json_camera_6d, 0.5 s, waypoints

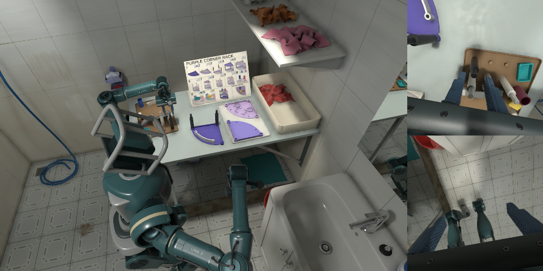R 135 275 1071, 6 67 74, 20 72 -67, 110. L -206 -136 1529, 7 68 73, -98 19 -9, 35. Base. Camera 1165, -6 -67 -74
{"right": {"position": [0.135, 0.275, 1.071], "rotation": [0.978, -0.186, 0.093, 0.200, 0.716, -0.669], "gripper": 0.110}, "left": {"position": [-0.206, -0.136, 1.529], "rotation": [0.199, 0.713, -0.673, -0.978, 0.191, -0.087], "gripper": 0.035}, "base": [0.000, 0.000, 0.000]}

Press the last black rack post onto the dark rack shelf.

{"right": {"position": [0.135, 0.275, 1.071], "rotation": [0.978, -0.186, 0.093, 0.200, 0.716, -0.669], "gripper": 0.110}, "left": {"position": [-0.200, -0.092, 1.579], "rotation": [0.200, 0.715, -0.670, -0.978, 0.189, -0.090], "gripper": 0.035}, "base": [0.000, 0.000, 0.000]}
